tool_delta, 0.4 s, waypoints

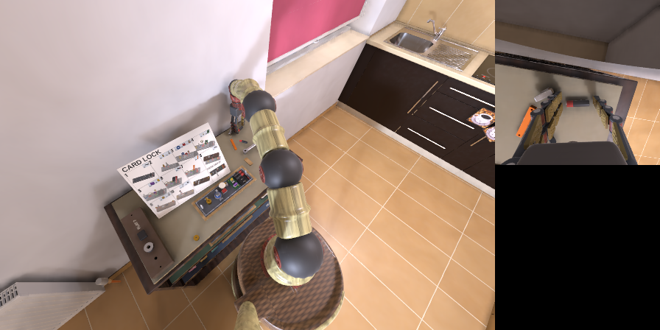R -52 868 838, 1 100 -1, 58 0 81, 66. Base. Camera 905, 0 85 53, 100 0 0

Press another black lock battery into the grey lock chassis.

R500500499500500500478
